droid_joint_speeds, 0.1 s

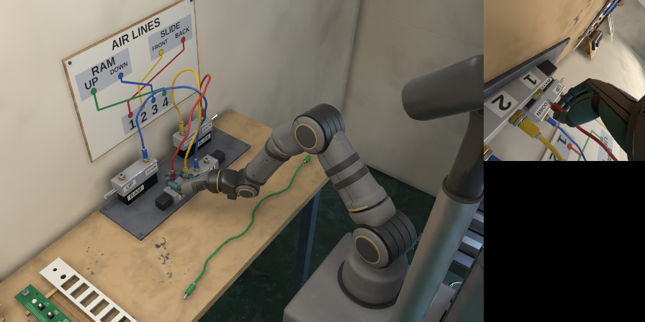R joints 12 44 9 109 -38 -58 -75, 635 49 945, 98 -17 -13, 17 99 -1, 8, tips 13 29 104, 18 50 105, 4 50 105. Torso joints 557. Base. Camera -116 695 1900, 46 -57 -68, -78 -62 0

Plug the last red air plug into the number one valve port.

[0.00, 0.00, 0.00, 0.00, 0.00, 0.00, 0.00, 1.00, 0.000, 0.000, 0.000, 0.000, 0.000, 0.000, 0.000, 0.000, 0.000, 0.000, 0.000, 0.000, 0.00]
